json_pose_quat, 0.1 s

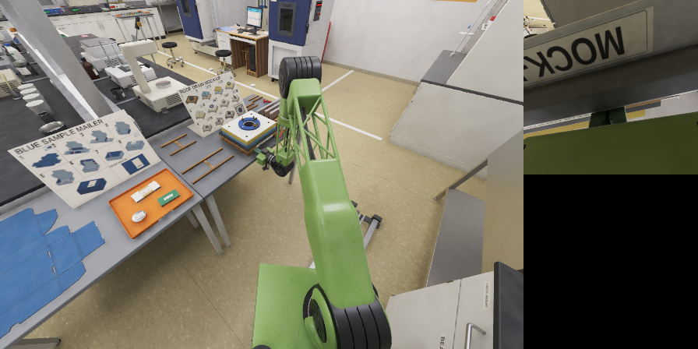R 827 342 17, 56 83 1, -83 56 0, 1. Base. Head 5 49. Camera 18 202 704, 66 6 -75, 9 -100 0
{"arm": {"position": [0.827, 0.342, 0.017], "rotation": [0.628, -0.331, 0.621, 0.334], "gripper": 0.001}, "base": [0.000, 0.000, 0.000], "head": [0.091, 0.850]}

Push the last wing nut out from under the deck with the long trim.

{"arm": {"position": [0.820, 0.331, 0.017], "rotation": [0.630, -0.330, 0.619, 0.335], "gripper": 0.000}}
